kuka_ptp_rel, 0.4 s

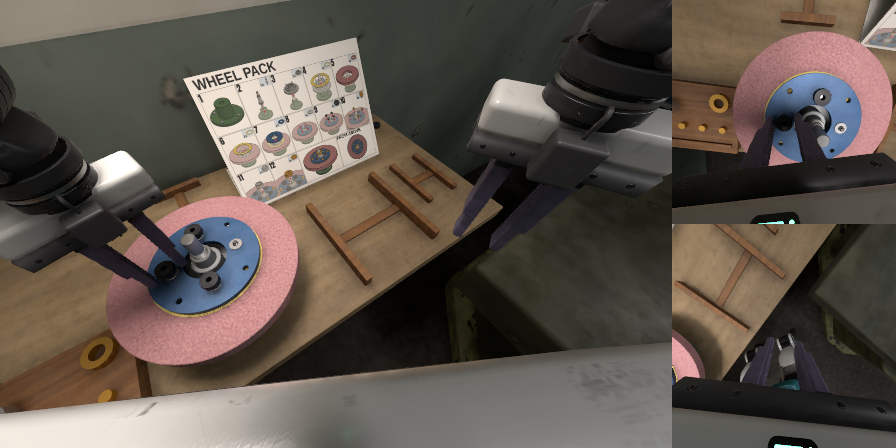R joints 146 53 -121 132 -56 83 100, 300 -210 221, 0 0 -100, -54 -84 0, 35. L joints 103 63 -90 132 -78 95 -67, 324 236 150, -1 0 -100, 69 -72 -1, 35. Torso joints 381. Base. Head -5 54. Camera 143 -7 480, 58 -6 -81, -9 -100 0

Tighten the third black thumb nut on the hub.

R: PTP_REL {A1 -0.15, A2 0.08, A3 -0.16, A4 0.20, A5 -0.28, A6 -0.21, A7 0.07}
L: PTP_REL {A1 1.55, A2 -0.38, A3 -2.09, A4 0.01, A5 -0.06, A6 -0.73, A7 50.83}
SET_torso({t1 1.7})
